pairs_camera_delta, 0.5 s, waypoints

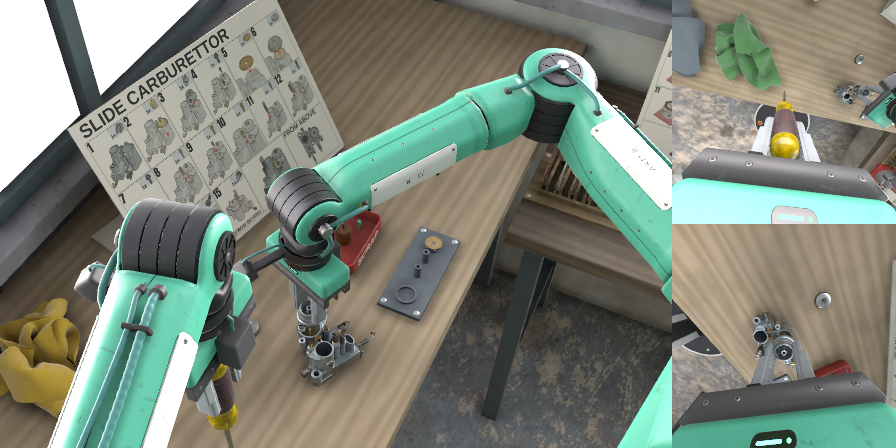R -36 114 1153, 0 65 76, -69 -55 47, 26. L -113 157 815, 5 67 74, 41 -70 59, 31. Base. Camera 1053, -1 -65 -76

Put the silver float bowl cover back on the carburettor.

R: position x=+0 y=+11 z=+13 rotation rx=+0.0 ry=+0.0 rz=-0.4 grip=-7 | L: position x=+0 y=+0 z=+0 grip=-31 | base forward=+0 left=+0 turn_left=+0.0
